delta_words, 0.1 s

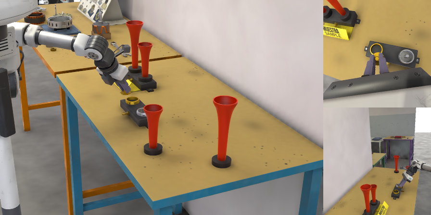R -123 728 1784, 38 82 44, 76 0 -65, 12. Base. Camera 826, 0 41 91, 100 -1 0

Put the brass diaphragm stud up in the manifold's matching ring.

R left 12 down 12 near 11 tipaway 0 close 3 B500500500
